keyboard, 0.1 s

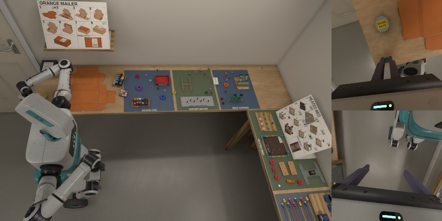R -243 1329 344, 0 100 0, -10 0 100, 128. L -814 1558 895, 0 100 0, 100 0 -2, 17. Base. Camera 2394, 8 86 51, 100 -10 0

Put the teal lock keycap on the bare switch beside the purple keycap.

L> a2 r10 e4 x17
